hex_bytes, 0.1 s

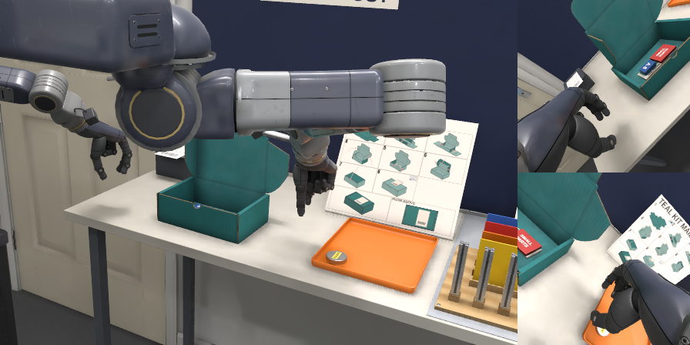R 115 434 1041, -1 100 0, 32 0 95, 27, tips 15 18 124, 15 76 125, 7 43 74, -10 40 66, -21 39 60. L -317 430 1182, 5 100 7, -67 9 -74, 34, tips 15 -22 125, 24 -71 125, 6 -71 125, -10 -40 66, -21 -39 60. Base. Camera 1344, 2 33 94, 100 -5 0

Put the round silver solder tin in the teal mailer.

77B7E08368147EB714AAF7FF7E780080081E800800800800800800800800800800800800800800800800A67800800800800800800800800800800800800800800800800800800
